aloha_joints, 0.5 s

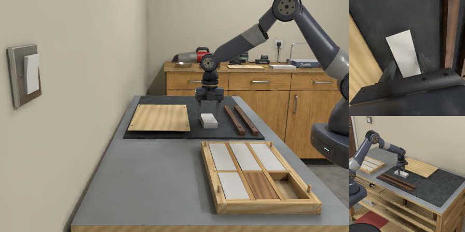R joints 20 49 73 0 58 68, 555 -176 40, 0 0 -100, -100 -3 0, 64. Torso joints 514. Base. Camera 724 1138 409, -2 -96 -27, -100 2 1
[0.345, 0.862, 1.272, 0.005, 1.008, 1.188, 0.58, 0.514, 0.000, 0.000, 0.000]

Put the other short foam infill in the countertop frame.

[0.344, 0.863, 1.273, 0.004, 1.008, 1.190, 0.45, 0.514, 0.000, 0.000, 0.000]
